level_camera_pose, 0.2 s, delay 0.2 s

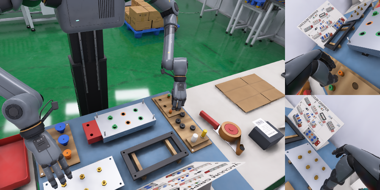R -223 628 312, 1 100 0, 67 0 -75, 96, tips 17 -13 122, 29 106 123, 6 107 125, -18 107 121. L 239 744 731, 0 100 -1, -9 1 100, 22, tips 16 -28 124, 25 -66 125, 6 -66 125, -13 -41 66. Base. Camera 821, 6 68 73, 100 -9 0
R444657328501600500567500425096t500500500i500500500m500500500r500500500 L560686433500600499491501600022t500500500i500500500m500500500r500500500 B500500500

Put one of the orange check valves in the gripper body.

L559688433500600500491500600022r500500499
